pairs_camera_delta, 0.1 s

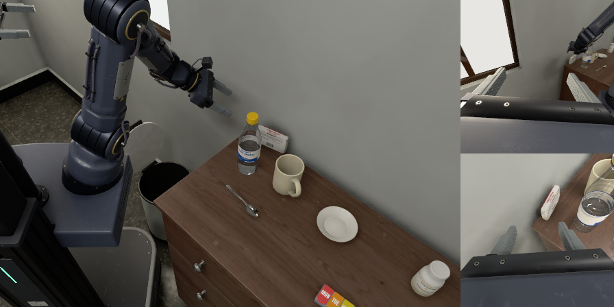R -8 -154 1078, 75 37 54, 0 82 -57, 74. L -594 -389 1053, 97 -6 22, 18 81 -55, 110. Camera 1655, 3 -66 -75

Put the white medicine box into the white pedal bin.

R: position x=+8 y=+17 z=+18 rotation rx=-2.5 ry=+6.8 rz=+7.2 | L: position x=+0 y=+0 z=+0 rotation rx=+0.0 ry=+0.0 rz=+0.0
